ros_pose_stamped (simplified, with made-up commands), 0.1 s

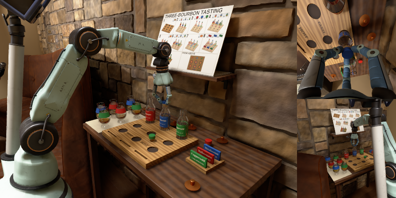R 527 -59 176, 8 -4 -100, 72 -69 8, 24, tips 0 -18 146, 18 11 146, -18 11 146. Base. Camera -148 -772 486, 60 75 -29, 78 -63 -1
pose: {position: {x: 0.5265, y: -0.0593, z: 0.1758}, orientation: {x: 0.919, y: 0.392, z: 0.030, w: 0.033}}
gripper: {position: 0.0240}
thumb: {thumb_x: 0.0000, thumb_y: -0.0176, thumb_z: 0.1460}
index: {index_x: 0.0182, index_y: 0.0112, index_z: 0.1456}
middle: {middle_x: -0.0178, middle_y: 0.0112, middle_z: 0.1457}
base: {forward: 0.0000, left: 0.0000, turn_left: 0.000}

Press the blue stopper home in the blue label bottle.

pose: {position: {x: 0.5265, y: -0.0594, z: 0.1725}, orientation: {x: 0.919, y: 0.392, z: 0.030, w: 0.033}}
gripper: {position: 0.0088}
thumb: {thumb_x: 0.0000, thumb_y: -0.0061, thumb_z: 0.1405}
index: {index_x: 0.0017, index_y: 0.0037, index_z: 0.1381}
middle: {middle_x: -0.0003, middle_y: 0.0007, middle_z: 0.1362}
